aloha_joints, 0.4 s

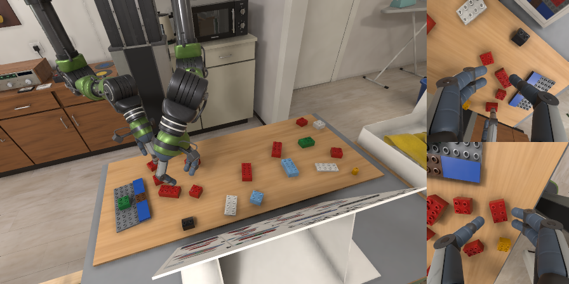R joints -42 -5 110 -8 -67 -168, 394 42 67, -2 -2 -100, -86 -50 2, 46, tips 0 -32 145, 12 31 146, -12 31 146. L joints -2 9 102 30 -85 133, 553 153 121, -1 0 -100, 60 -80 0, 37, tips 0 28 145, 12 -26 146, -12 -26 146. Torso joints 728. Camera 941 230 547, -76 4 -64, 13 99 -9
[-0.027, 0.161, 1.783, 0.531, -1.483, 2.318, 0.29, 0.000, 0.028, 0.145, 0.012, -0.026, 0.146, -0.012, -0.026, 0.146, -0.734, -0.094, 1.918, -0.145, -1.162, -2.923, 0.36, 0.000, -0.032, 0.145, 0.012, 0.031, 0.146, -0.012, 0.031, 0.146, 0.728]

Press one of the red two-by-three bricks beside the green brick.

[-0.027, 0.161, 1.782, 0.531, -1.483, 2.318, 0.29, 0.000, 0.027, 0.145, 0.012, -0.027, 0.146, -0.012, -0.027, 0.146, -0.738, -0.107, 1.851, -0.154, -1.084, -2.905, 0.37, 0.000, -0.032, 0.145, 0.012, 0.031, 0.147, -0.012, 0.032, 0.147, 0.728]
